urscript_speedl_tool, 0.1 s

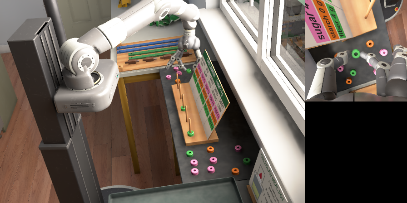R 81 1007 1750, -9 96 -26, -95 0 32, 24, tips 0 -25 176, 30 110 168, 0 22 178, -30 111 168. Camera 1083, -6 56 82, 99 11 0

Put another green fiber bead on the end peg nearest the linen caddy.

speedl(in_tool([0.157, 0.075, -0.107, -0.14, -0.02, 0.59]), a=5)
rq_move(240)
set_thumb([0.000, 0.000, 0.000])
set_index([0.000, 0.000, 0.000])
set_middle([0.000, 0.000, 0.000])
set_ring([0.000, -0.031, 0.020])
